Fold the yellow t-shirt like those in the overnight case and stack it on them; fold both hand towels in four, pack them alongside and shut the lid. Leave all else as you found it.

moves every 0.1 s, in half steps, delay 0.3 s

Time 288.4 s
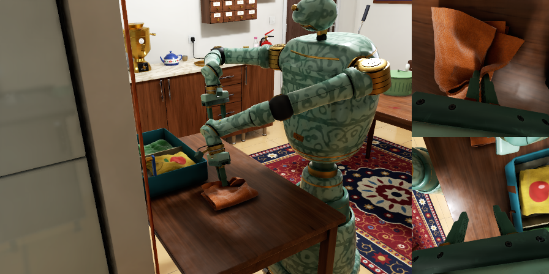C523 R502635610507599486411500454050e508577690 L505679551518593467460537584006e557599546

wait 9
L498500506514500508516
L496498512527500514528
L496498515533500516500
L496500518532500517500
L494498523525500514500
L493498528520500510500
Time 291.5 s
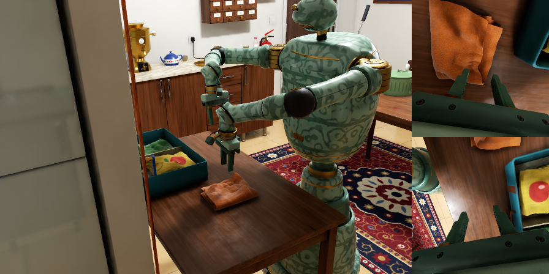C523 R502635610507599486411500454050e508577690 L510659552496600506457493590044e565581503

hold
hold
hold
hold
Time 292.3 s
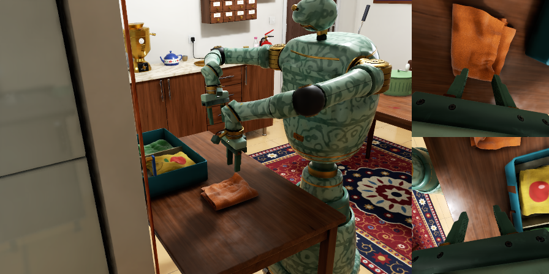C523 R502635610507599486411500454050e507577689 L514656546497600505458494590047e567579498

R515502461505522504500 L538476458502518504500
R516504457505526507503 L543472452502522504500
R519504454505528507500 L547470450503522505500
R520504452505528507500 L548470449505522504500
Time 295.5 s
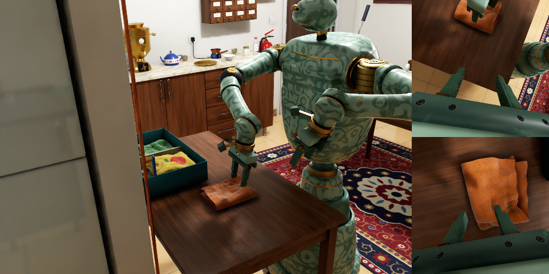C523 R517667530483599504456489589053e521590595 L563625493471589535580502561060e651575467

R500544500 L509492492502512507500
R500530500 L507496495501508506500
R499516502 L504498498
hold
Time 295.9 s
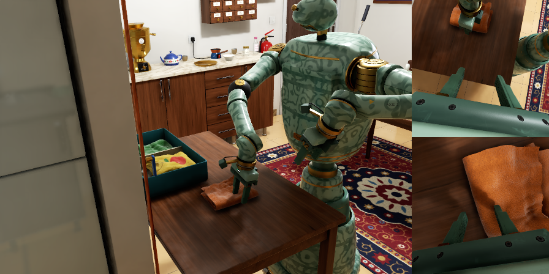C523 R517681529483598503458490590053e526599593 L566623490470587540587507549060e654575468

hold
hold
hold
hold
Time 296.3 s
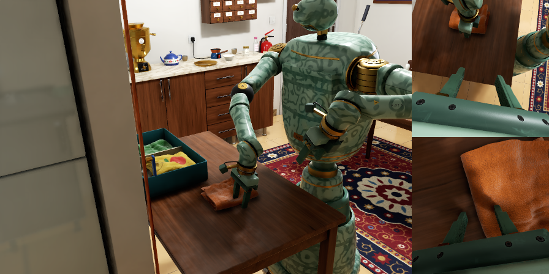C523 R517683529482598503458489590053e527600593 L567623490470586541588509547060e655575468

L497500500
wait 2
L500498500
hold
R500506503498500499494
R497506508
R493504512498500499493
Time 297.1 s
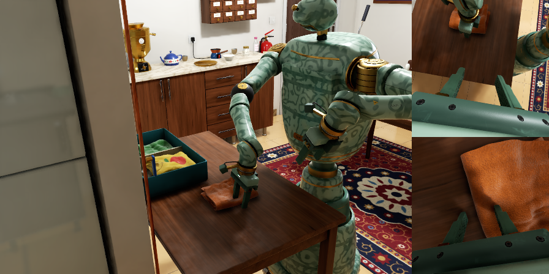C523 R517683529482598503458489590053e527600593 L566623490470586540588509547060e655575468

R488506521
R486506527498500499460
R488506521
hold
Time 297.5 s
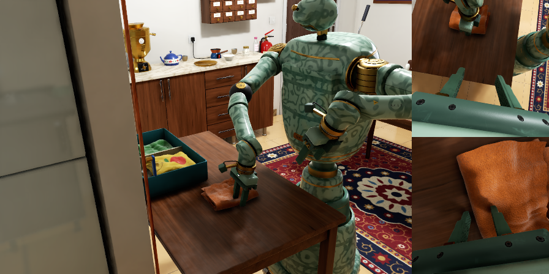C523 R516683531482598503458490590040e525599595 L566623489470586541588509547060e655575468

hold
hold
hold
hold
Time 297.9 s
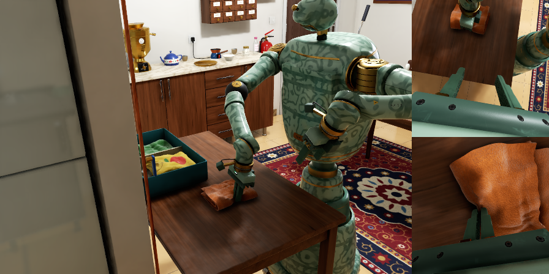C523 R515683533483598502458490590005e522599597 L566623489470586540588509547060e655575468

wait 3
R500494500498500499517
R501482498498500499532
R502478497498500499500
R504478495498500499515
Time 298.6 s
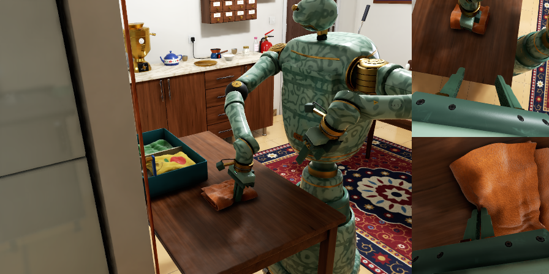C523 R515682533483599502458491590011e521598597 L566623490470586540588509547060e655575468

R504478495
R504478495500500500514 L500500500
R504480495
R504484495
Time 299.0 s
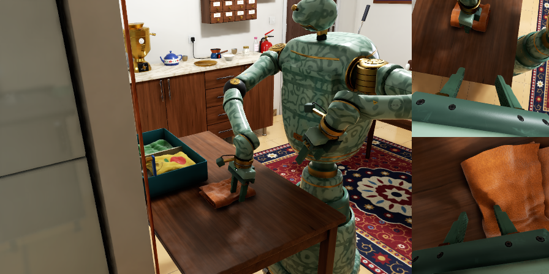C523 R515677532484599501458492590052e520595598 L566623490470586541588509547060e655575468

R502500497
R501520498
R500530500
R499530502
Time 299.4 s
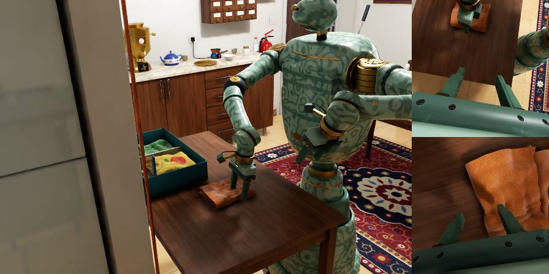C523 R516675531484599501458492590066e520594597 L566623489470586540588509547060e655575468

R502530501
R502528501
R500516500
hold
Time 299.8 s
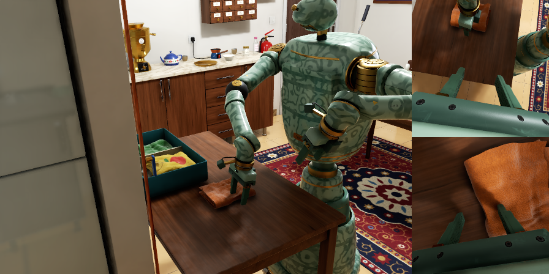C523 R516682531484599501458492590066e523599596 L566623489470586540588509547060e655575468

hold
hold
R499490504
R498472506498500499496e480474510
R497464508
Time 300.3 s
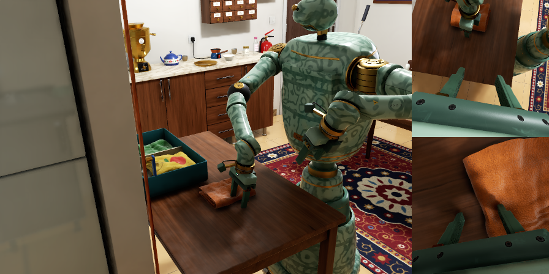C523 R516683531483599502458491590066e524600596 L566623489470586540588509547060e655575468

R495462509498500499496
R491474518
R486490527
R490508520
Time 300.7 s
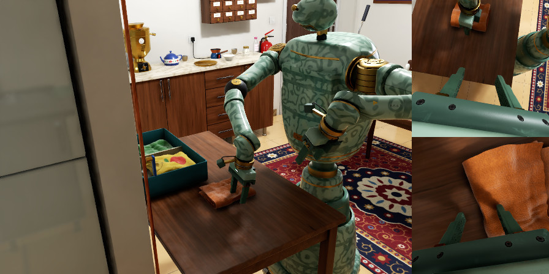C523 R515677532483599501458492590058e520594598 L566623489470586541588509547060e655575468

R497520508
R502526501
R501526498
R500526500
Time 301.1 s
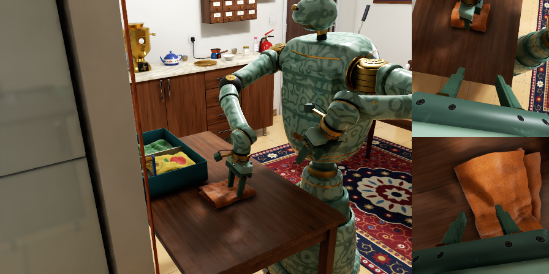C523 R513676536484599501458492590058e517594601 L566623490470586540588509547060e655575468

R500526500
R502516501
hold
hold
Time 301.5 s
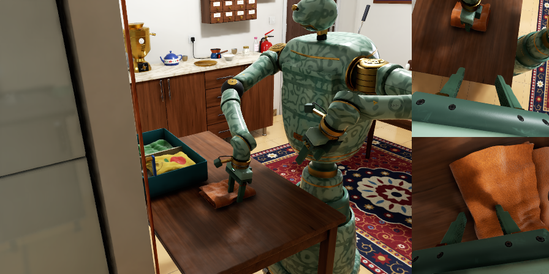C523 R513682536484599501458492590058e519598600 L566623489470586540588509547060e655575468

R498506506500500500493
R496506512498500499486
R495506513
R493508512498500499490
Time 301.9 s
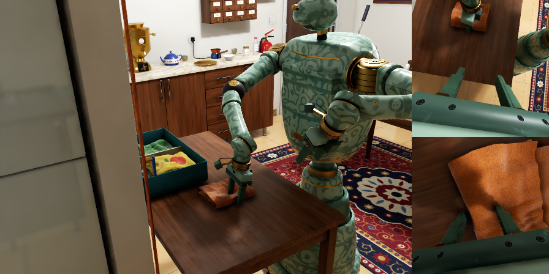C523 R513683536483599502458491590058e519598600 L566623489470586540588509547060e655575468

R491508518500500500490
R487508523500500500490
R491508518498500499490
R495508509498500499490
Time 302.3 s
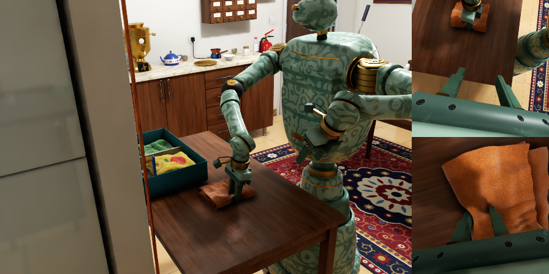C523 R512683538483599501457492590034e517598603 L566623489470586540588509547060e655575468

R498508506501500498490
R499510502501500498492
R499508502500500500492
R500508503500500500495
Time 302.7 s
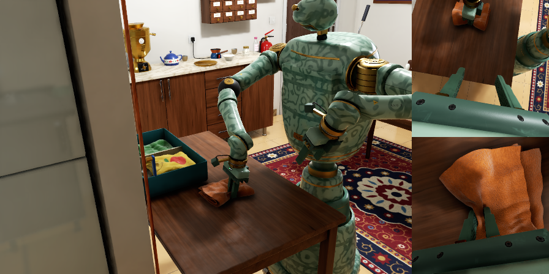C523 R511682541483599501457492590015e515597605 L566623490470586540588509547060e655575468

R500510503500500500495
R499510502498500499495
hold
hold
R500510503500502500500
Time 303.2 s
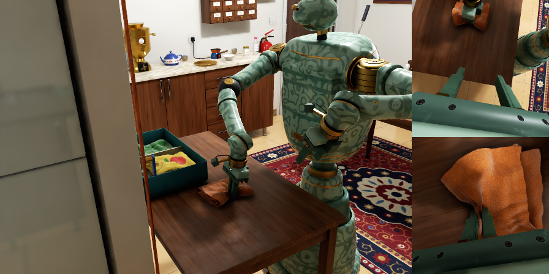C523 R511682541483599502457491590009e515597605 L566623489470586540588509547060e655575468

hold
R499510502500500500500
hold
hold
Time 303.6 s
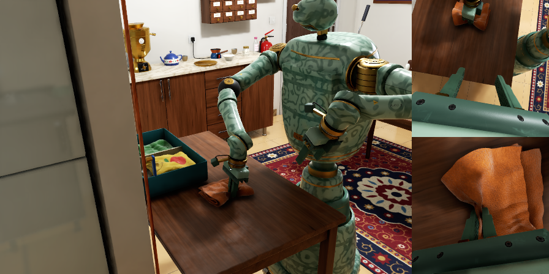C523 R511682541484599501458492590009e515597605 L566623489470586540588509547060e655575468

R499498504502500501500
R498486506503502502500
R495472509506502502500
R494456511509502505500
R495442513512502507500e495452491
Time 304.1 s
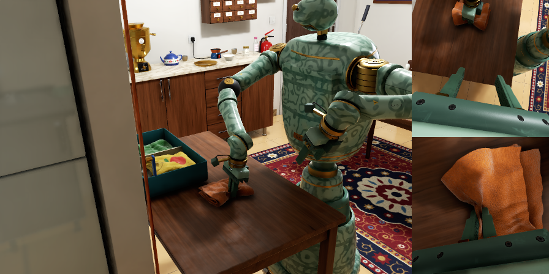C523 R511682541483599502457491590009e515596605 L566623489470586541588509547060e655575468

R493430515515502507500
R489426517517502508500
R487426520520502510500
R487426520521502512500
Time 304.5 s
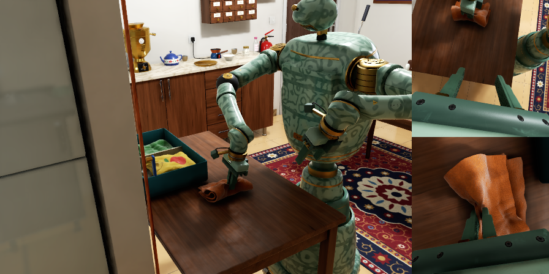C523 R509671543479597509459483590009e513587604 L566623489470586541588509547060e655575468

R488428521521502509500
R484426523521502509500
R481428524520502510500
R481428524518502509500
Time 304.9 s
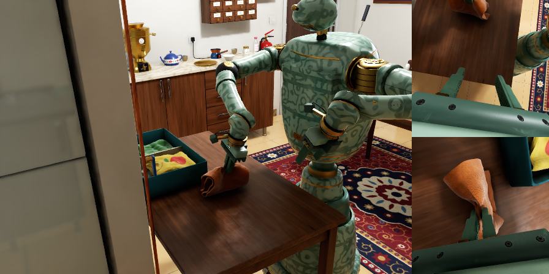C523 R507655547473594522462468587009e513576601 L566623489470586541588509547060e655575468

R479430524515500507500
R475432526515500507500
R473432527515502507500
R473434527515502507500
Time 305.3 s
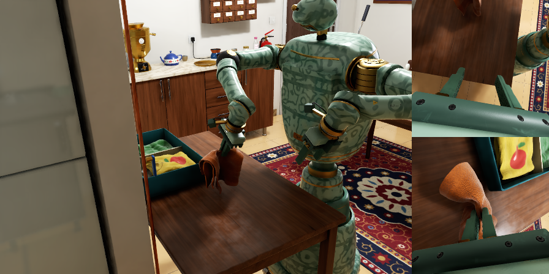C523 R503639552468588534465456582009e514565601 L566623489470586541588509547060e655575468

R471440528512500507500
R463456532509500505500
R453472537508502503500
R447486542
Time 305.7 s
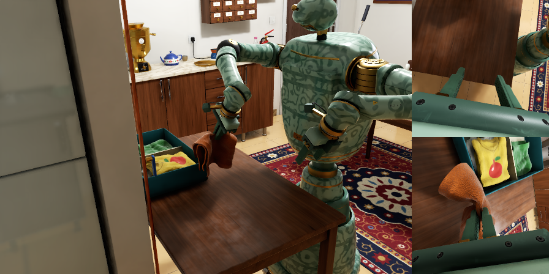C523 R497625558464583542467446578009e515555603 L566623489470586541588509547060e655575468

R443494544503500502500
R440496544503500502500
R440496544
R443496544503500502500
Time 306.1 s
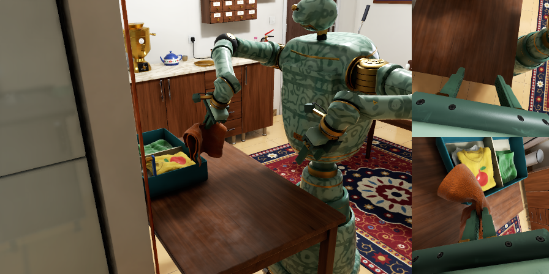C523 R486620566463581546469443576009e511553611 L566623489470586541588509547060e655575468

R440494544
R441494543503500502500
R440496544
R441496546503500502500e483516532
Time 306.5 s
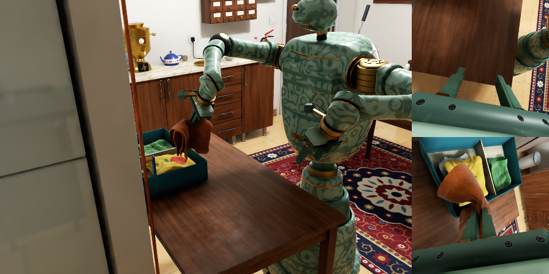C523 R473619576463580547469442575009e506554619 L566623489470586541588509547060e655575468

R443496544e484518530
R450496537503500502500e490512523
R458496531e494508518
R469496524e494508511
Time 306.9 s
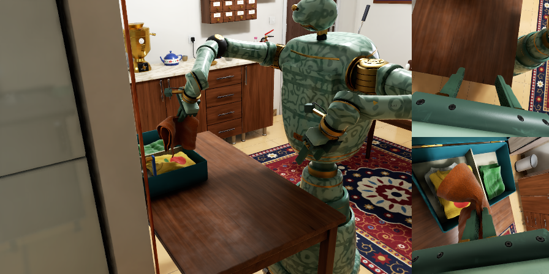C523 R460618586462579548470441574009e502558627 L566623489470586541588509547060e655575468

R479496517e495506506
R490498510e496506502
R498498503502500501500
hold
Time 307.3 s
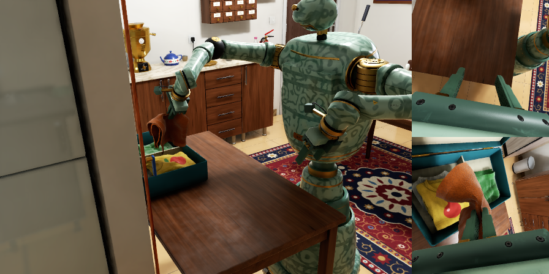C523 R452618592462579549470440574009e501559630 L566623489470586540588509547060e655575468

hold
hold
hold
B500494500
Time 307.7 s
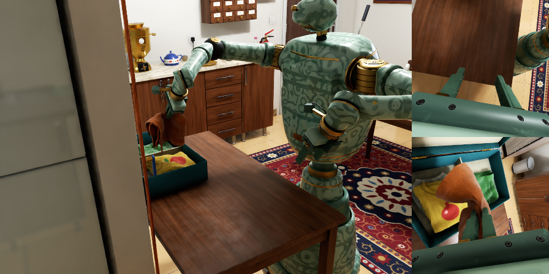C523 R451618593462578549470439574009e501560630 L566623489470586541588509547060e655576468

B501484500
R499500504502500501500 B501473501
B501462501
B502454500
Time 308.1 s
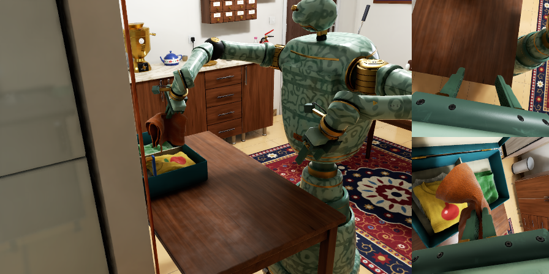C523 R451617593462578549470439574009e499560633 L566623490470586541588509547060e653576471

B502447500
B502442501
B502441501
B503440501
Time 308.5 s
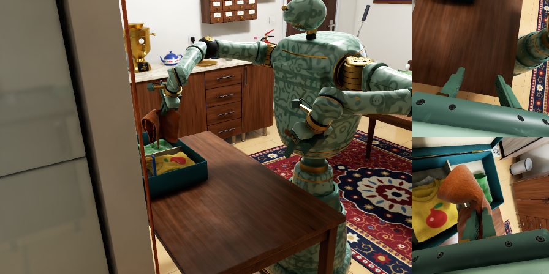C523 R442618609461578549470439573009e490560649 L557623506469586541588509547060e644576488

B502445501
B502450501
B502458500
B501468500
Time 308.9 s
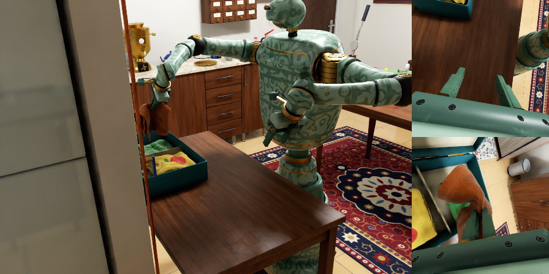C523 R428618631461578549470439574009e477560671 L544623529470586540588509547060e631576510

B501478500
B500490500
hold
hold
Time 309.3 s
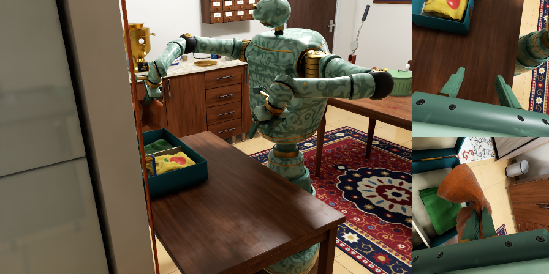C523 R420618646461578549470439574009e469560684 L535623543470586540588509547060e624576523

hold
hold
hold
hold
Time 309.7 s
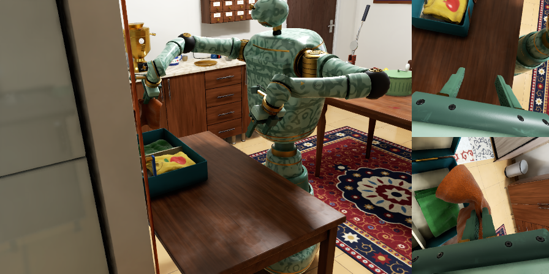C523 R420618646461578549470439573009e469560684 L535623544469586540588509547060e624576523

hold
hold
hold
hold
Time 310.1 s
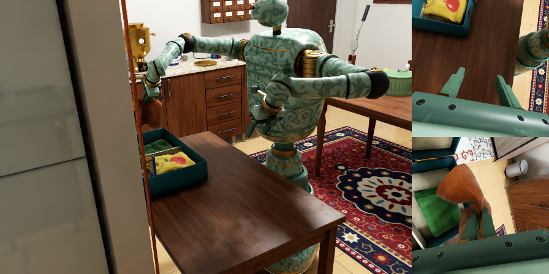C523 R420618647461578549470439573009e469560684 L535623544469586540588509547060e624576523

hold
hold
hold
hold
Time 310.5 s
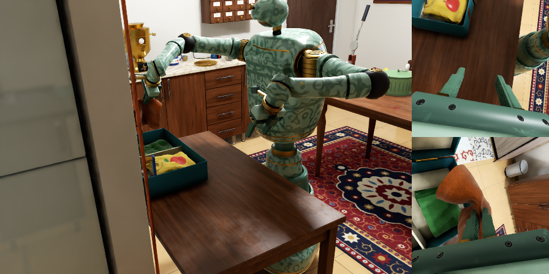C523 R419618647461578549470439573009e469560684 L535623544469586540588509547060e624576523

hold
hold
hold
hold
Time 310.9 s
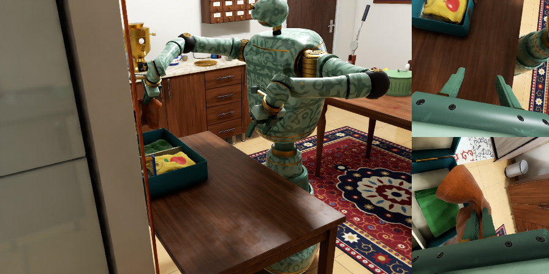C523 R419618647461578549470439573009e469560684 L535623544469586540588509547060e624576523

hold
hold
hold
hold
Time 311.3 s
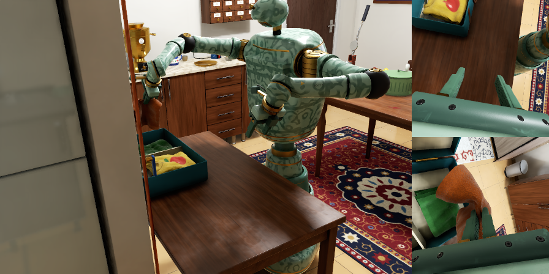C523 R419618647461578549470439573009e469560684 L535623544469586540588509547060e624576523

hold
hold
hold
hold
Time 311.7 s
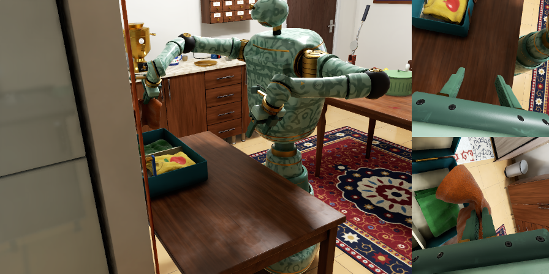C523 R419618647461578549470439573009e469560684 L535623544469586540588509547060e624576523

hold
hold
hold
hold
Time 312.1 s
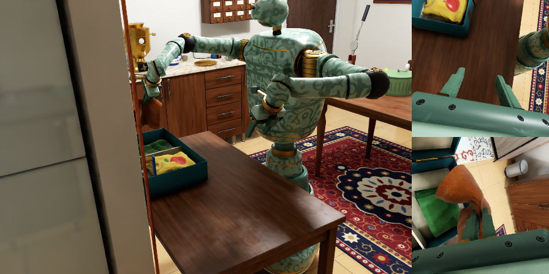C523 R419618647461578549470439573009e469560684 L535623544469586540588509547060e624576523

hold
R498498506
R493500512
R488500521
